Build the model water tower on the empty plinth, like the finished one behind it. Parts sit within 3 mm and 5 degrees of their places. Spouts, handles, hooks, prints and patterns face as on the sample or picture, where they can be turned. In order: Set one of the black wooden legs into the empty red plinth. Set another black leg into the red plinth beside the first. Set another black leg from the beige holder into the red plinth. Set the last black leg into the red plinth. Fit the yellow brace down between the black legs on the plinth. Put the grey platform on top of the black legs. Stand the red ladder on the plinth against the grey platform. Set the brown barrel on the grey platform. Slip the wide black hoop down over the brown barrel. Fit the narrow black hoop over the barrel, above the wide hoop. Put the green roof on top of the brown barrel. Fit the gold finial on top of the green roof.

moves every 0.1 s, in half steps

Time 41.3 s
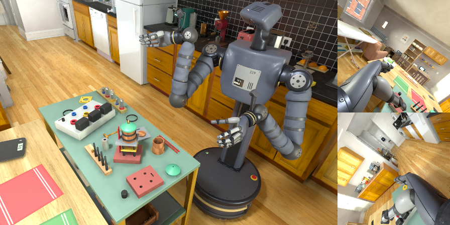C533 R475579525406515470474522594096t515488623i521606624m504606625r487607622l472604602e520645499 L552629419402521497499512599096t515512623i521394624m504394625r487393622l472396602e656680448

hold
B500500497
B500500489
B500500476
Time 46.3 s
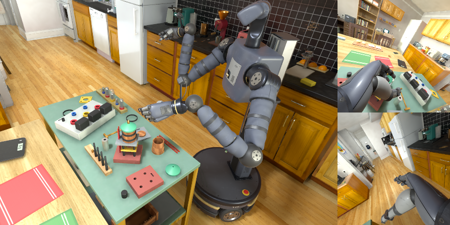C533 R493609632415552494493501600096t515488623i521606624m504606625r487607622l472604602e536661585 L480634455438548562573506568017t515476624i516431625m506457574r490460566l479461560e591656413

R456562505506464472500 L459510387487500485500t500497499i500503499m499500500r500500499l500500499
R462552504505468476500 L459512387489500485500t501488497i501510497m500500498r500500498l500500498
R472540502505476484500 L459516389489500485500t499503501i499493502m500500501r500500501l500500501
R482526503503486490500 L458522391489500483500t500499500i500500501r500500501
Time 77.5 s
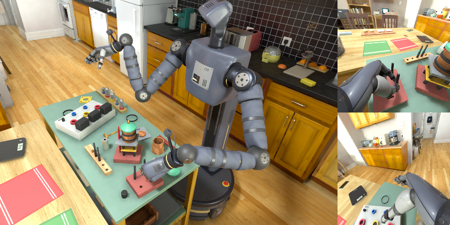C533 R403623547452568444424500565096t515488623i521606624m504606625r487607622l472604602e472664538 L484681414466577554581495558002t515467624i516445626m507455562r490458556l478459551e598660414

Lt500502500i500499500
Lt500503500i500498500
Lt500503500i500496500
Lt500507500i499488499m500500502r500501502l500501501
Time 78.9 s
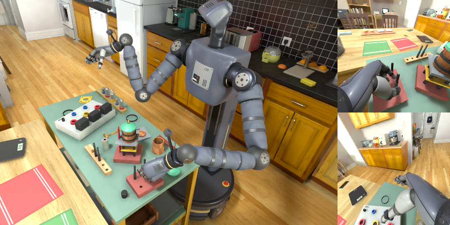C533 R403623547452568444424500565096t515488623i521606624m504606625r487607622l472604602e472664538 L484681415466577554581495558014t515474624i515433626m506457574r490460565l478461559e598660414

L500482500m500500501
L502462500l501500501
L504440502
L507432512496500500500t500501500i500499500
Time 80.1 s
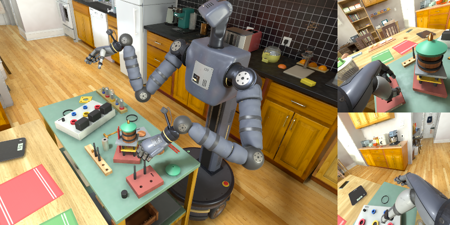C533 R403623547452568444424500565096t515488623i521606624m504606625r487607622l472604602e472664538 L482671424472594522583512555015t515475624i515432626m507457574r490460566l479461560e591657411

L498538498500500500500
L500526500
L502522502
L502522500
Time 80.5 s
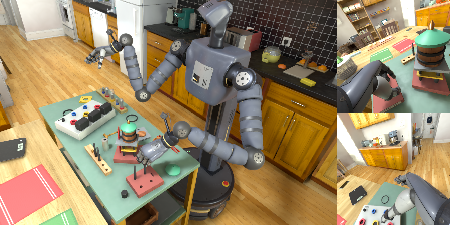C533 R403623547452568444424500565096t515488623i521606624m504606625r487607622l472604602e472664538 L482677424472594521583513555015t515475624i515432626m507457574r491460566l479461560e592660413

L500520500r499500500
L500520500
Lm499500501
L502520500
hold
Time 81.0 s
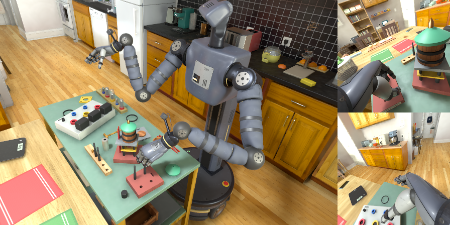C533 R403623547452568444424500565096t515488623i521606624m504606625r487607622l472604602e472664538 L482677424471594520583514554015t515474624i515432626m506457573r490460565l479461560e593660413

hold
Lr500501501
hold
Lm501500502r500501502
L500520500
L502524500e506500500
Lr500500501
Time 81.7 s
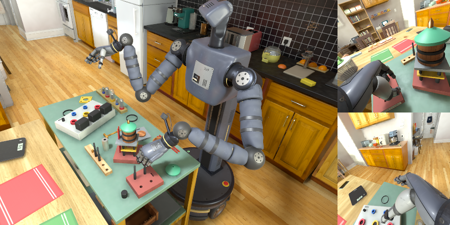C533 R403623547452568444424500565096t515488623i521606624m504606625r487607622l472604602e472664538 L482677423471594519583515554015t515474624i515432626m506457574r490460566l479461560e593660413

Lm500500502
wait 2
L500514500m500500503
L502502500
L506478496r500499501
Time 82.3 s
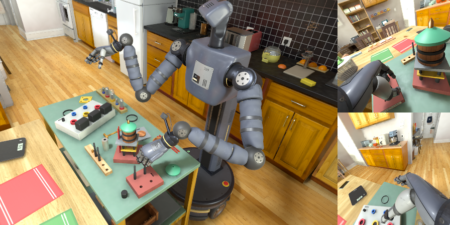C533 R403623547452568444424500565096t515488623i521606624m504606625r487607622l472604602e472664538 L482677424472594520583514554015t515474624i515432626m506457575r490460566l479461560e593659413

L513452491m500499501
L517432487m500500499
L521432485r500500499
L515448489m500500499
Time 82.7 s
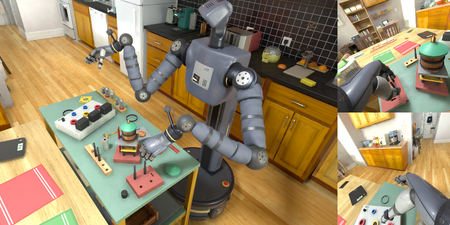C533 R403623547452568444424500565096t515488623i521606624m504606625r487607622l472604602e472664538 L486665421472594521583513555015t515474624i515432626m506457575r490459567l479461560e593654409

L508468492500500500500m500500499
L504486496
hold
L500498500
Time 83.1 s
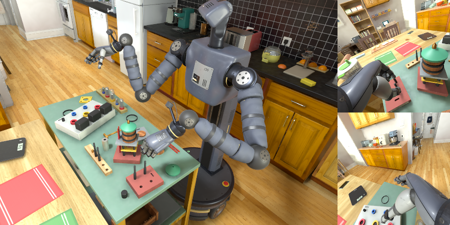C533 R403623547452568444424500565096t515488623i521606624m504606625r487607622l472604602e472664538 L487661420472594521583513555015t515474624i515432626m506457575r490460566l479461560e593652407

hold
hold
hold
L490502501502502500500t500499500i500501499
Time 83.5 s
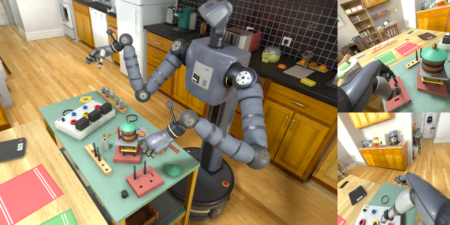C533 R403623547452568444424500565096t515488623i521606624m504606625r487607622l472604602e472664538 L487661420472594521583513555015t515474624i515432626m506457575r490460566l479461560e593652407

L478506501506502502500
L458510501512504503500
L438514500516508503500
L414520503522512505500
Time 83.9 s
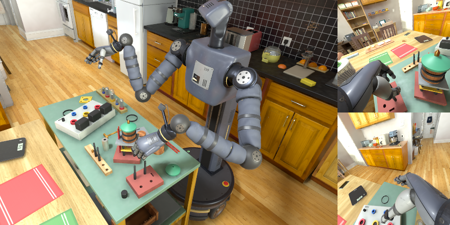C533 R403623547452568444424500565096t515488623i521606624m504606625r487607622l472604602e472664538 L476663421471590532585509552014t515474624i515433625m506457575r490460566l479461560e587654409

L396524504526514506500
L386526503530514506500
L382526503530514506500
L383530505530512508500
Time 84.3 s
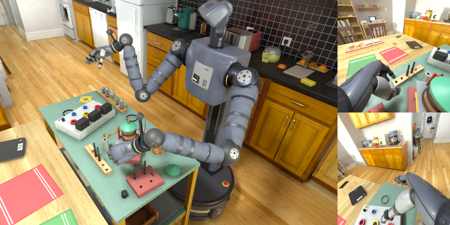C533 R403623547452568444424500565096t515488623i521606624m504606625r487607622l472604602e472664538 L452668422472580553590502543014t515473624i515433625m506457575r490460566l479461560e567655414

L391532508528512508500
L413536519520508505500
L438536526512504503500
L466532526506502502500
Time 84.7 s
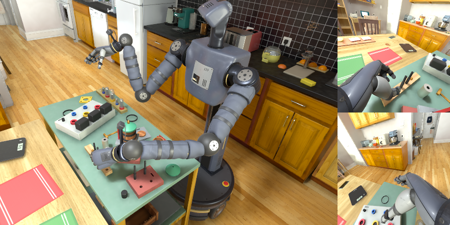C533 R403623547452568444424500565096t515488623i521606624m504606625r487607622l472604602e472664538 L435675426474571565593499538014t515473624i515433625m506457575r490460566l479461560e548652423

L485520517
L496512508
hold
L500502502
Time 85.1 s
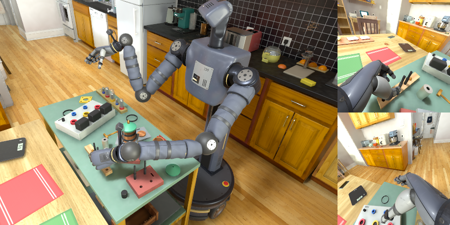C533 R403623547452568444424500565096t515488623i521606624m504606625r487607622l472604602e472664538 L434677428473571565593500538014t515473624i515433625m506457575r490460566l479461560e546653425

hold
L500500500
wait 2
L498504506
L495512512
